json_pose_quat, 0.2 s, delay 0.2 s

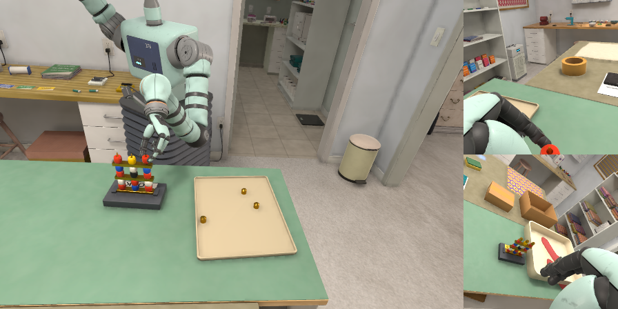R 405 4 474, 0 0 -100, 100 0 0, 81, tips 13 -10 103, 18 89 104, 3 90 105. L 498 452 142, 64 -2 -77, -3 -100 0, 7, tips 13 -26 104, 13 -53 106, 5 -37 54. Base. Camera 882 936 536, -73 -44 -53, -56 82 9
{"right": {"position": [0.405, 0.004, 0.474], "rotation": [0.000, 0.707, 0.707, 0.001], "gripper": 0.081, "thumb": [0.013, -0.010, 0.103], "index": [0.018, 0.089, 0.104], "middle": [0.003, 0.090, 0.105]}, "left": {"position": [0.498, 0.452, 0.142], "rotation": [0.003, 0.940, -0.015, 0.342], "gripper": 0.007, "thumb": [0.013, -0.026, 0.104], "index": [0.013, -0.053, 0.106], "middle": [0.005, -0.037, 0.054]}, "base": [0.000, 0.000, 0.000]}

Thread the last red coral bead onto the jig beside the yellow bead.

{"right": {"position": [0.406, 0.004, 0.474]}, "left": {"position": [0.498, 0.452, 0.138], "rotation": [0.004, 0.940, -0.015, 0.342], "gripper": 0.010, "thumb": [0.013, -0.023, 0.104], "index": [0.013, -0.056, 0.105]}}
